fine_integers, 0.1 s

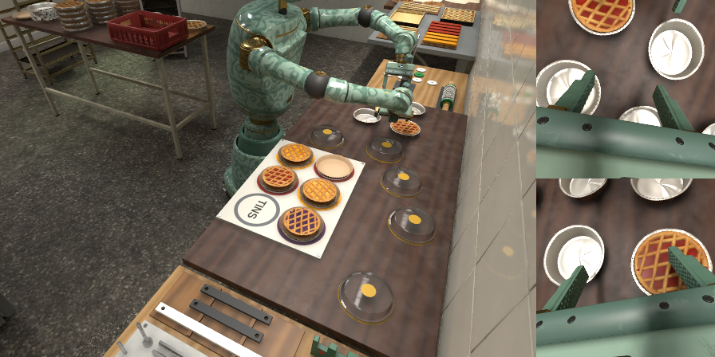R 646 -83 65, -11 70 -70, 99 17 2, 110. L 620 64 97, 9 -50 -86, -98 -18 0, 80. Base. Camera 740 -1394 790, -34 67 -66, 89 45 0
64625,-8331,6455,-15783,-18897,-6801,11000,62019,6402,9726,21109,-17594,5712,7981,0,0,0

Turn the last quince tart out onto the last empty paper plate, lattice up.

64638,-8311,6441,-15784,-18898,-6798,11000,62032,6422,9710,21107,-17591,5711,7981,1643,-1230,5
